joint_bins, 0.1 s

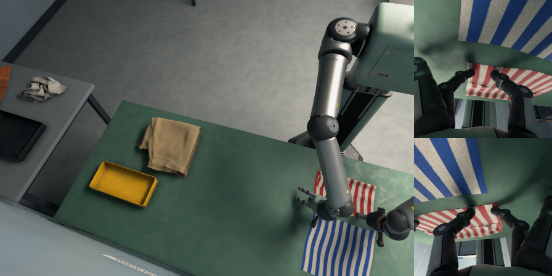R joints 79 2 -126 45 -68 36 -124, 527 -99 18, -38 7 -92, -17 -99 0, 29, tips 0 -24 145, 23 103 129, 0 22 146, -23 103 129. L joints 80 4 -127 51 -65 35 -120, 517 99 18, -39 -7 -92, 17 -99 0, 28, tips 0 23 144, 23 -101 131, 0 -23 146, -23 -103 129. Torso joints 823. Base. Camera 951 -360 1280, -41 -24 -88, -34 94 -10

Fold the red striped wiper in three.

128 127 127 126 128 129 128 45 128 130 128 128 128 128 128 125 128 128 128 128 128 127 128 127 128 128 128 48 128 124 128 128 128 128 128 130 128 128 128 128 128 128 128 128
